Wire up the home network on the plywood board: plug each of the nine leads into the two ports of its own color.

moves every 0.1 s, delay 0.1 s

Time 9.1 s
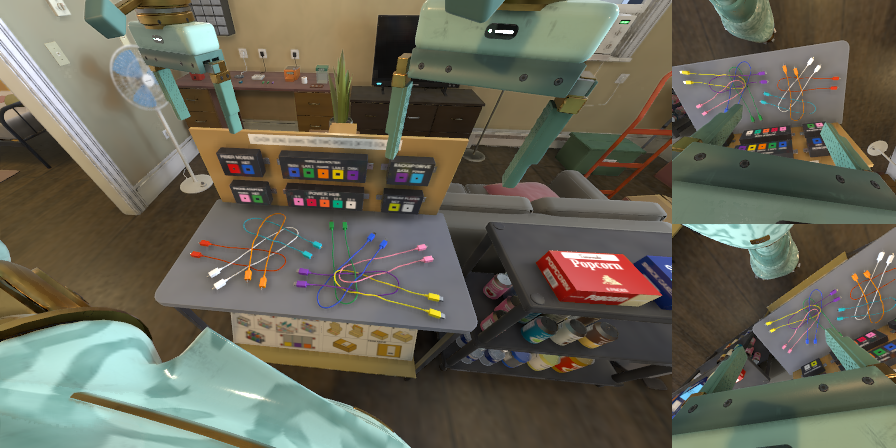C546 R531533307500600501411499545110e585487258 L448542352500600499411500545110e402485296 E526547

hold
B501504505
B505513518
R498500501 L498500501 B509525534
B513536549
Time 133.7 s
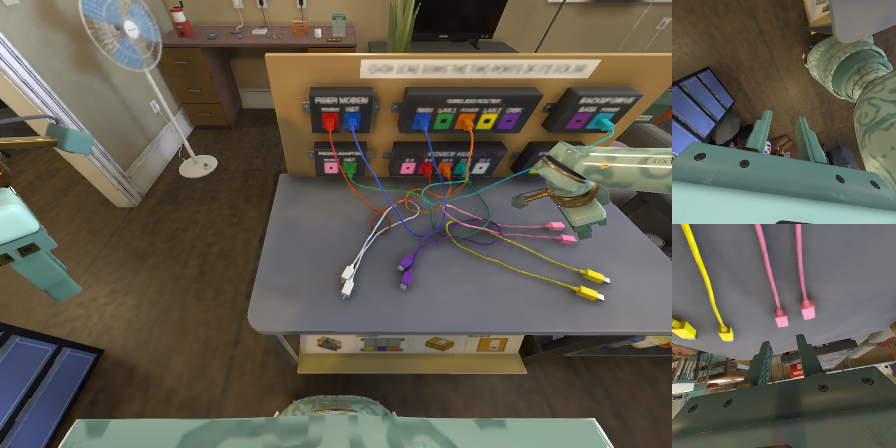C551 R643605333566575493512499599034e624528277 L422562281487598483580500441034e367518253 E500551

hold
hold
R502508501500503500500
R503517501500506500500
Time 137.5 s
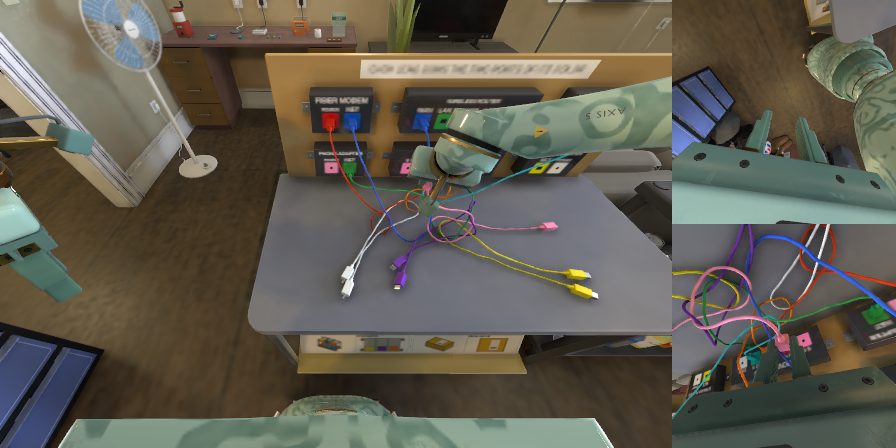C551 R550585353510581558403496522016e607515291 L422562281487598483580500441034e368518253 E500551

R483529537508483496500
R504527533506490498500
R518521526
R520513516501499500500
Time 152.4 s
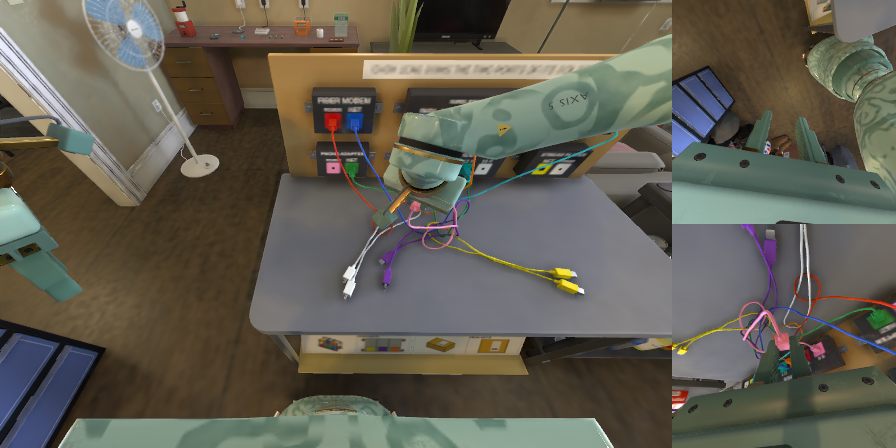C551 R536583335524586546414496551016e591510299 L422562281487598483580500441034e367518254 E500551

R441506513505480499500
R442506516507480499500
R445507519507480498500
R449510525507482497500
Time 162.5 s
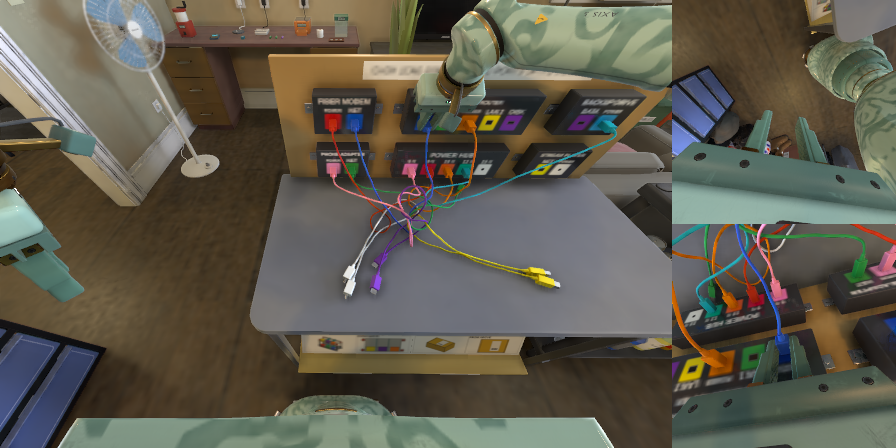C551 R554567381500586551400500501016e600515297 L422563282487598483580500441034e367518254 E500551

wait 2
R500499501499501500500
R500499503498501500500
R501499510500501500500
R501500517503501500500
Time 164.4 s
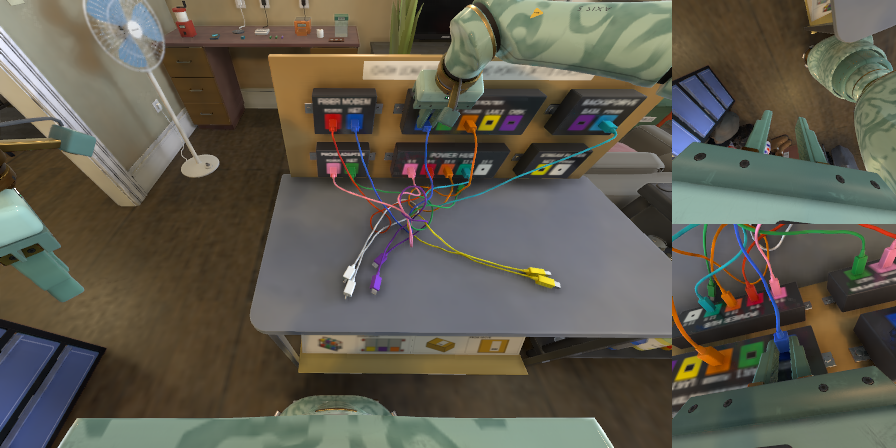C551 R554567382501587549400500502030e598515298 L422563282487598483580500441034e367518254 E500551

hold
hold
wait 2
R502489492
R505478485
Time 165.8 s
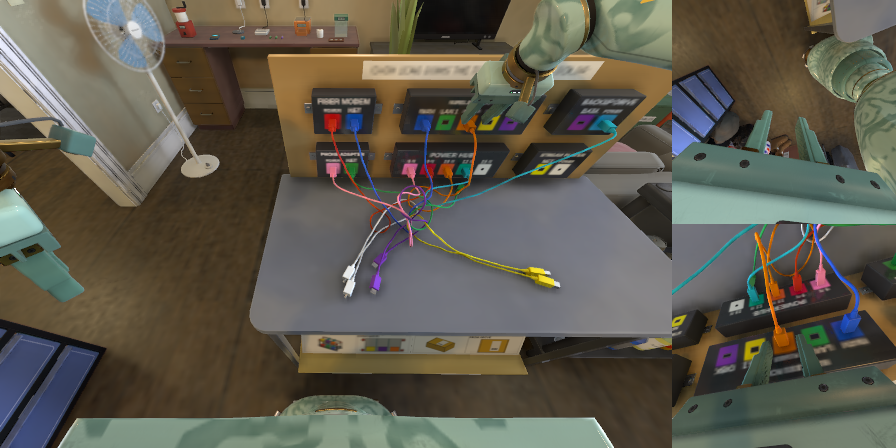C551 R579563378500587550400499502034e613515286 L422563282487598483580500441034e367518253 E500551

R501509504
R501504502
R500501501
hold
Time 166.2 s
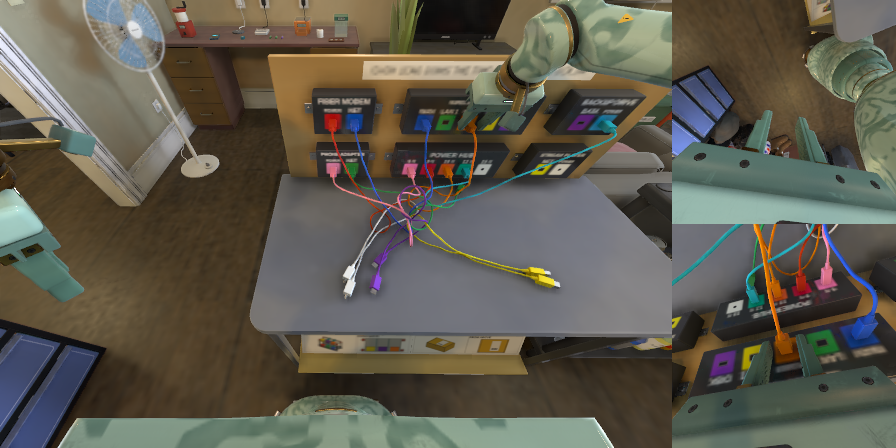C551 R579567380500586550400499502034e612518288 L422563282487598483580500441034e367518254 E500551

hold
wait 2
R500499499500500499466
hold
R500499500500500500500
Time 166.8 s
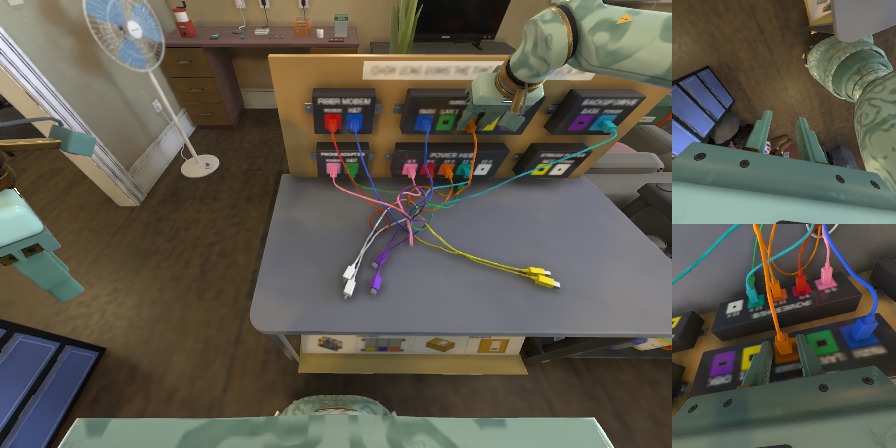C551 R579567380501586550400500502020e612518288 L422563282487598483580500441034e367518254 E500551

R500500500
hold
hold
R500499501498500499500
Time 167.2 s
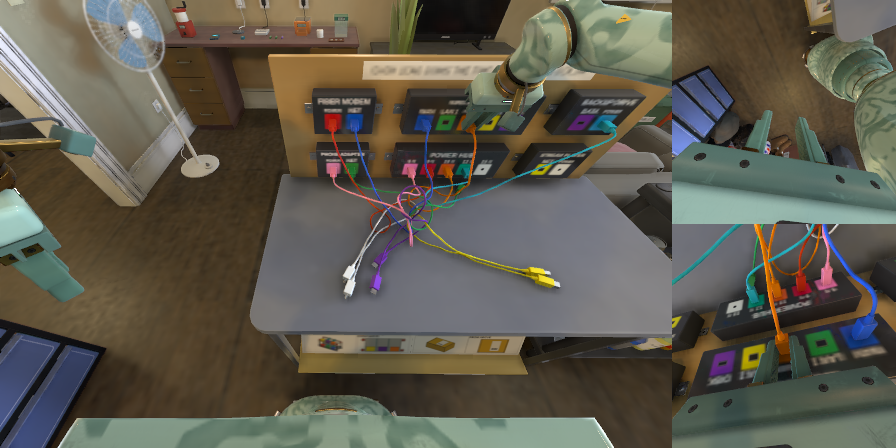C551 R579567380501586550400499502016e612518288 L422563282487598483580500441034e367518254 E500551

R501499503497500499500
R501500510499500499500
R501500517503500500500
R501500517
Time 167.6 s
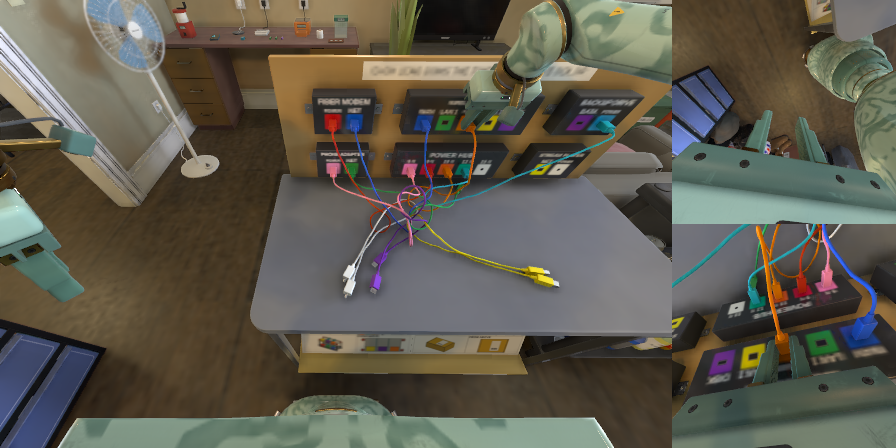C551 R579567382501589547400500502017e610517291 L422563282487598483580500441034e368518255 E500551

hold
R502501511
hold
R502501510
R501501504501501499500
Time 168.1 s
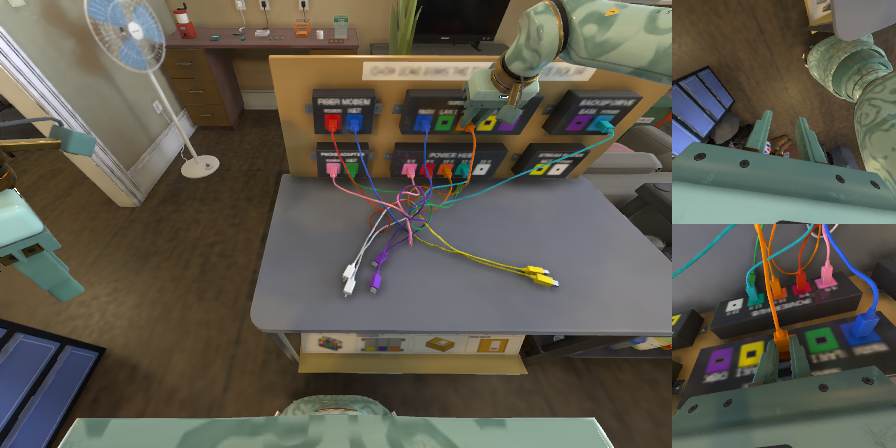C551 R579567383501588547400500502016e609518292 L422563282487598483580500441034e368518255 E500551

R501501499499501499500
R501501498499500500500
R500501498
hold
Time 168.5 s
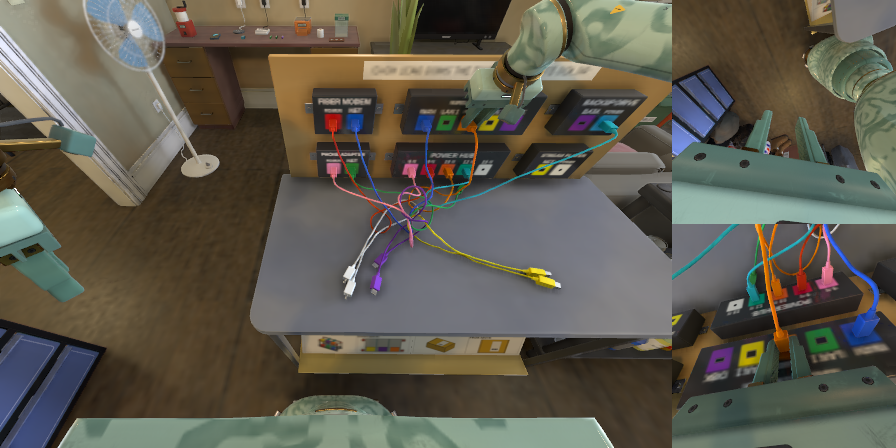C551 R579566381501588547400501502016e610517290 L422563282487598483580500441034e367518253 E500551

hold
R500501498499500500518
hold
hold
hold
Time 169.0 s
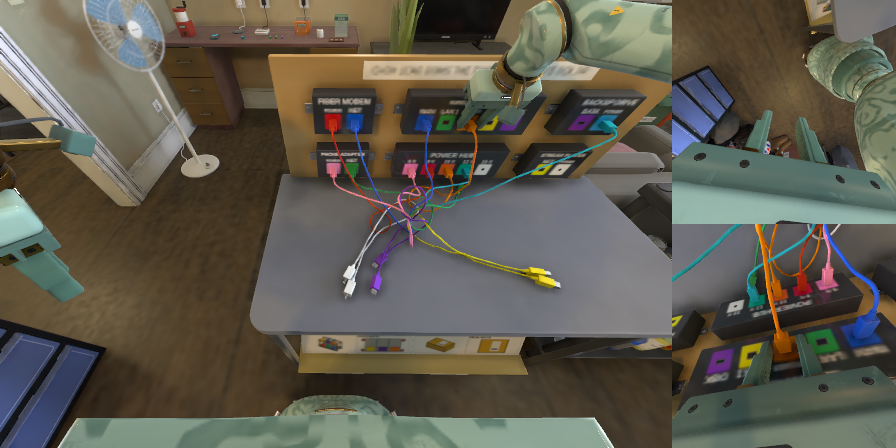C551 R579567381502589546400501502034e610517290 L422563282487598483580500441034e367518254 E500551

R500499500
hold
hold
R500492491
R501485480
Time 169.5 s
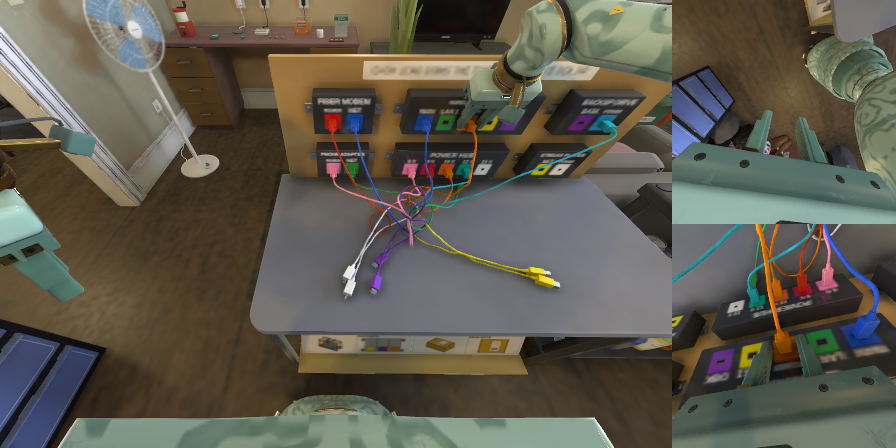C551 R579566381502589546400501502034e610517290 L422563282487598483580500441034e367518254 E500551

R502483467501501501500
R503485457501503503500
R505493450503509511500
R506503448505515519500
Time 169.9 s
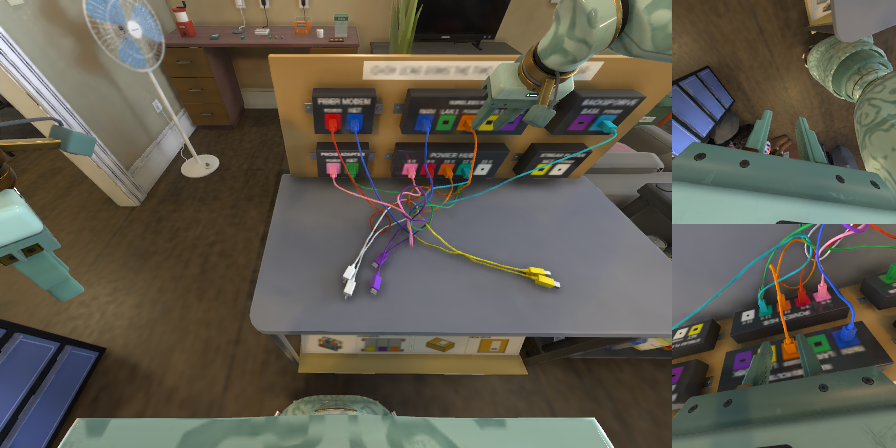C551 R580560366500588548400497506034e618514281 L422563282487598483580500441034e368518254 E500551

R508514451505518523500
R510522455504520526500
R510531462503519527500
R510539470502518528500
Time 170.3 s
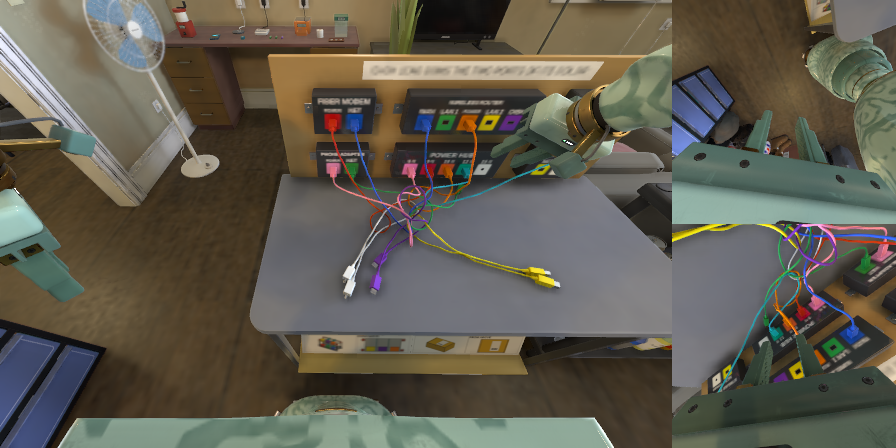C551 R584567346484581557413462530034e634525259 L422563282487598483580500441034e367518254 E500551

R509545482501518528500
R507548492500517528500
R502550502499516528500
R498548511499514526500
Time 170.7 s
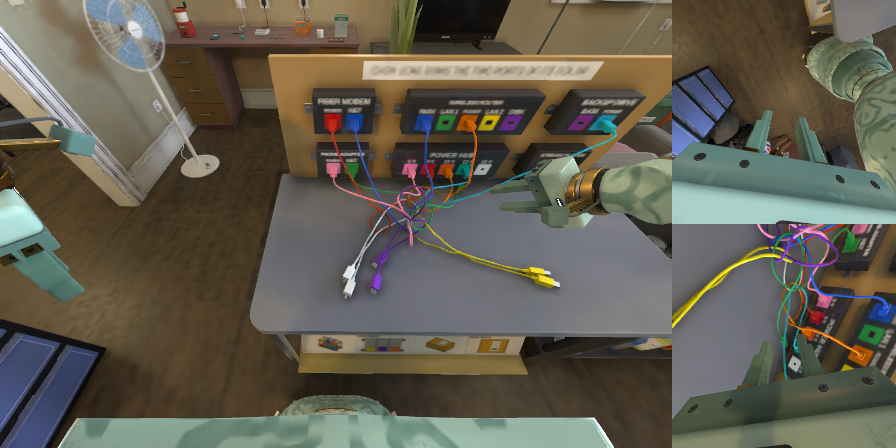C551 R587590340467568565451428550034e639537242 L422563282487598483580500441034e367518254 E500551

R495541516499510518500
R493533517500505509500
R493522513e495504522
R494514509500500501500e496500517
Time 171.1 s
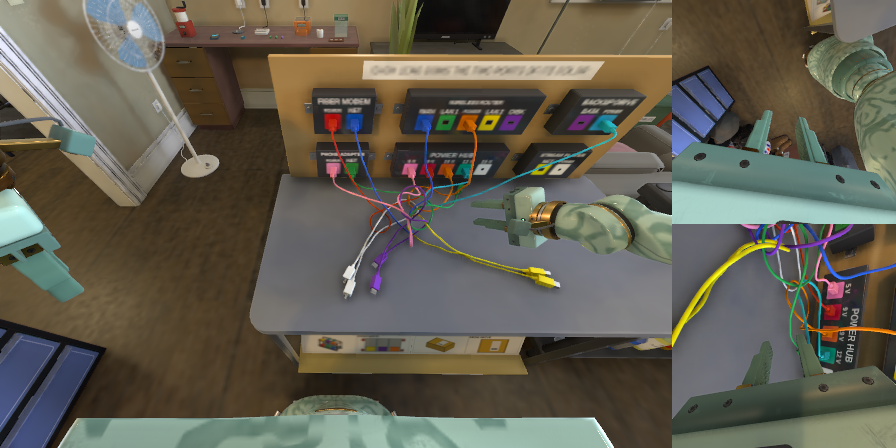C551 R584604346461562568469421554034e637539251 L422563282487598483580500441034e367518253 E500551

R497506506
R499502503
R500501500
hold
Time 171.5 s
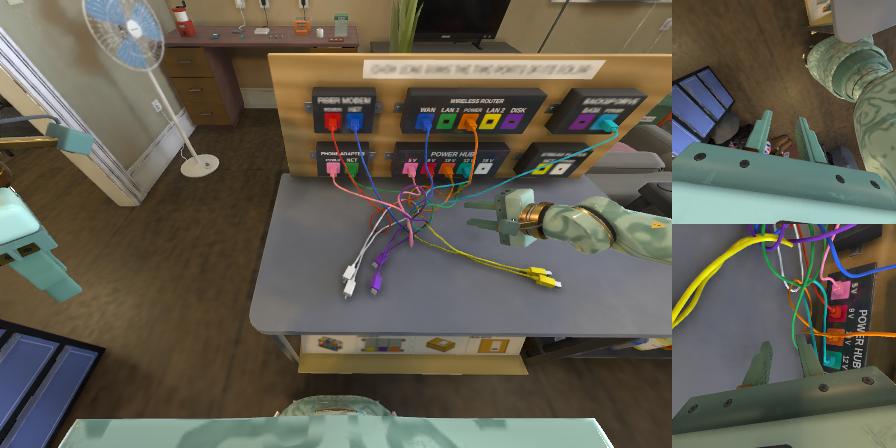C551 R584606348461562568470421554034e637539254 L422562281487598483580500441034e367518253 E500551

hold
hold
R495502508500500500488
R491505516
R488508520
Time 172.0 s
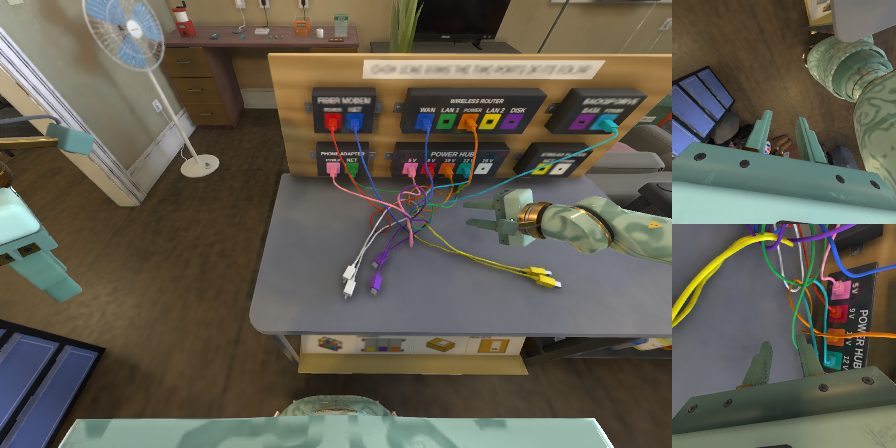C551 R583606349461562568470421554024e636539255 L422562282487598483580500441034e367518254 E500551

R488509520
R491508517
R493507513
R496504507
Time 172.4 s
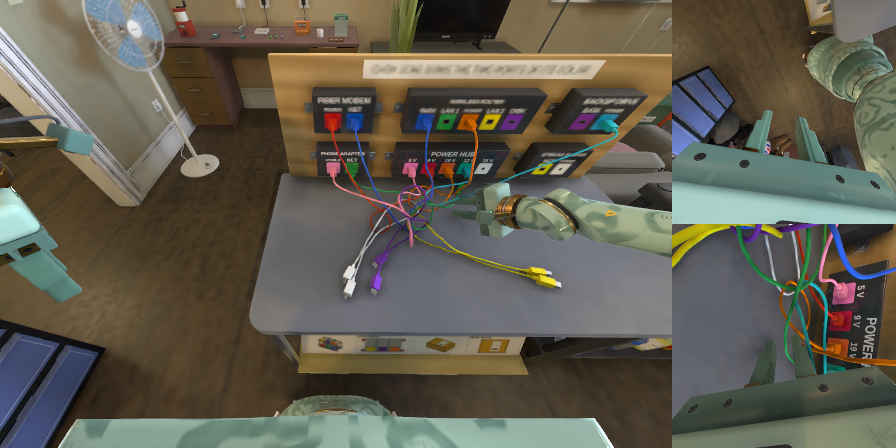C551 R578610358461562568470422554022e632542265 L422562281487598483580500441034e367518253 E500551

R498502503
hold
hold
hold
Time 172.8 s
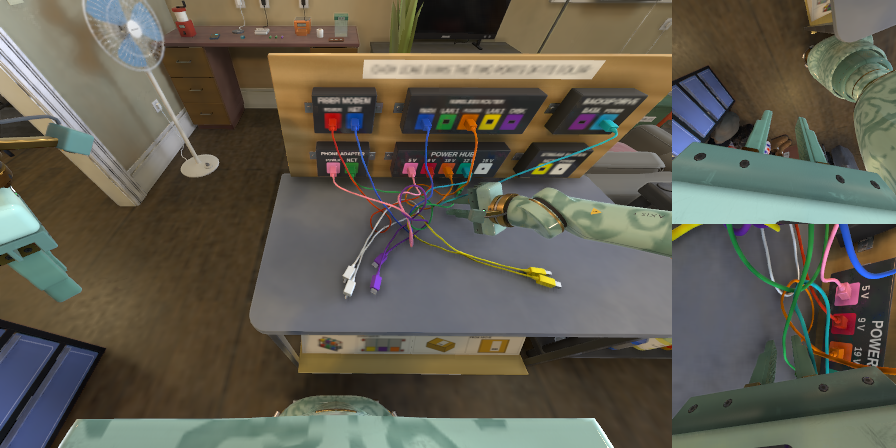C551 R577612360461562568470421554022e631543267 L422562281487598483580500441034e367518253 E500551

R500499500500500499478
hold
hold
hold
hold
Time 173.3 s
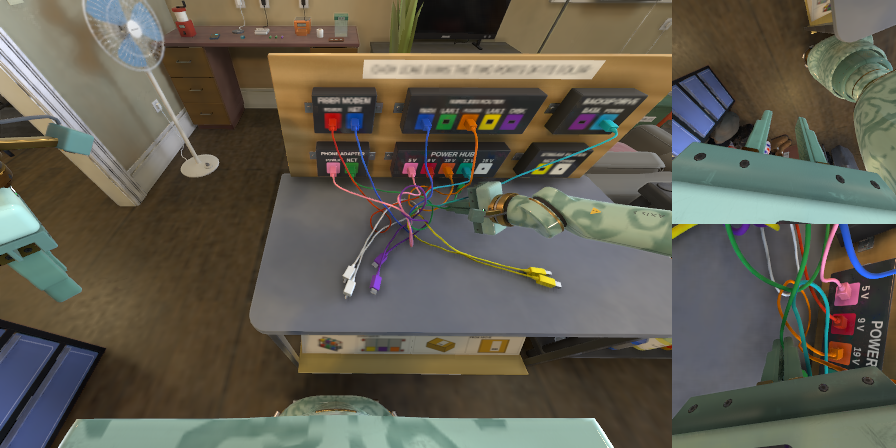C551 R577611360462562568469422554003e631543267 L422562281487598483580500441034e367518253 E500551

hold
R502499496
R506499489
R510498481
R513498473499500498500
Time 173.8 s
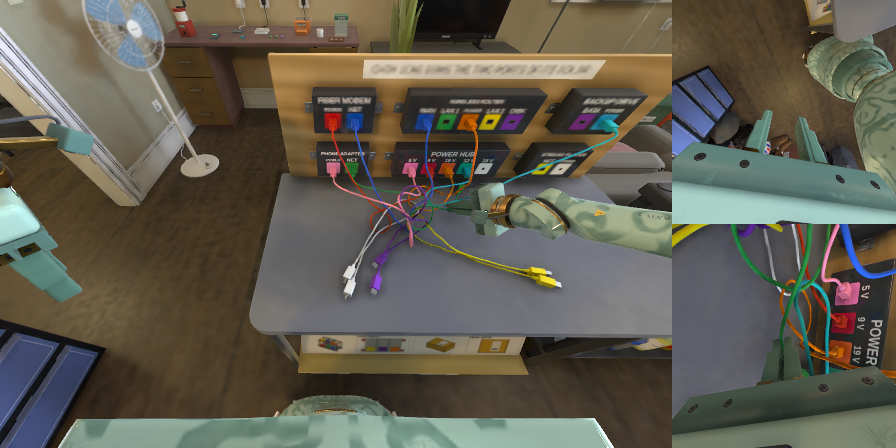C551 R578611358462562568469422554003e632543265 L422562281487598483580500441034e367518253 E500551

R515498468497502494500
R516498465494503489500
R516499463492503486500
R516499462491504485500
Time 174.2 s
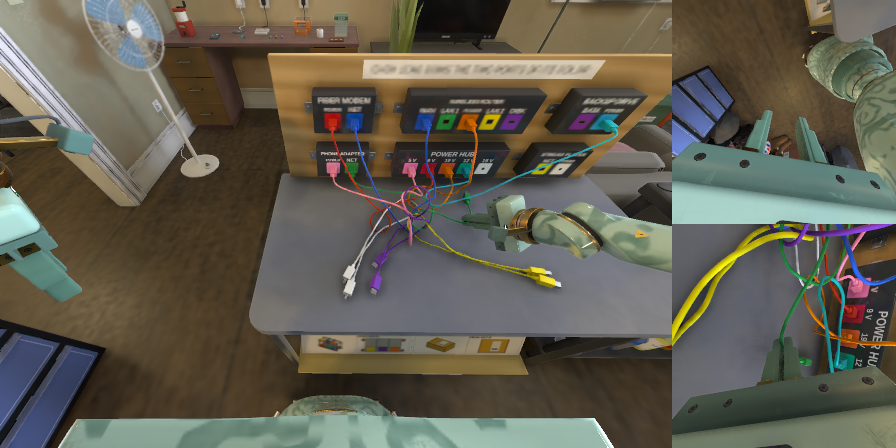C551 R584610345469568566464427558003e637541253 L422562281487598483580500441034e367518253 E500551

R515499465492504486500
R513499470494503488500
R511500476495502492500
R507500483
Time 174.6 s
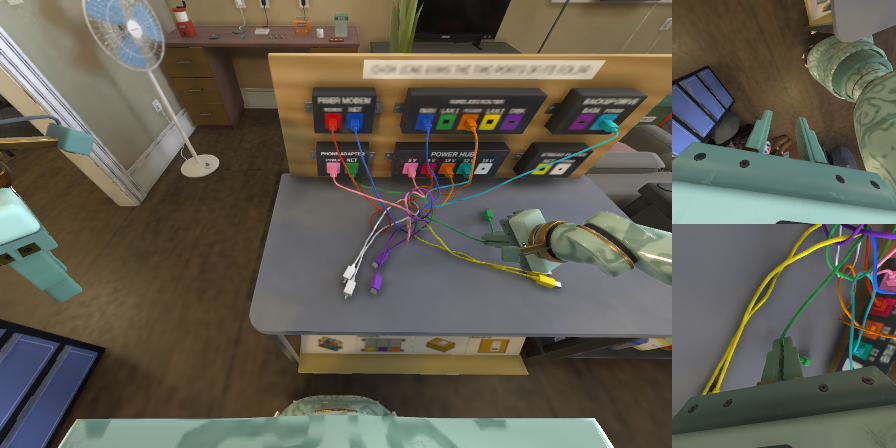C551 R591610328489580559454444568003e639539242 L422562281487598483580500441034e367518253 E500551

R504500489499500499500
hold
hold
hold
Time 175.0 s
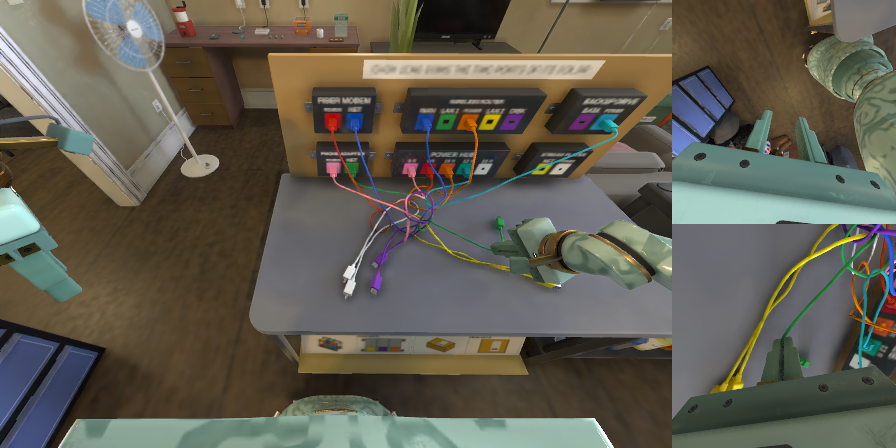C551 R593610325491581557453446569003e639539239 L422562281487598483580500441034e367518254 E500551

hold
hold
R500499500500500500531
hold
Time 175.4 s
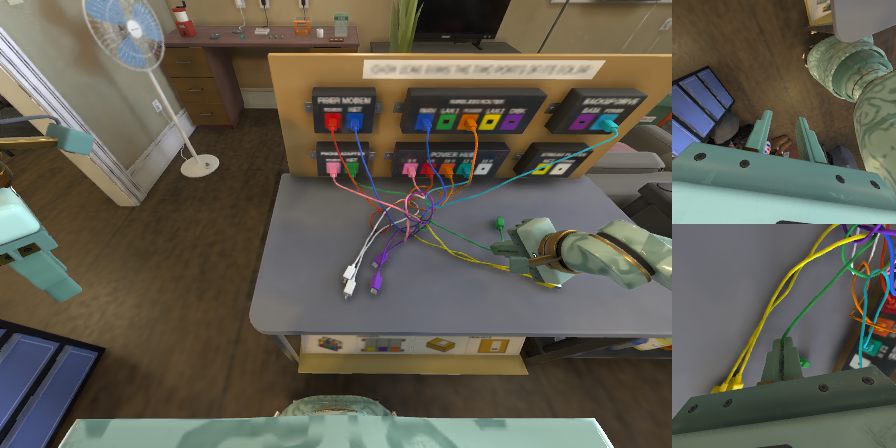C551 R593610325491581557453446569003e639539240 L422562281487598483580500441034e367518253 E500551

hold
hold
hold
hold
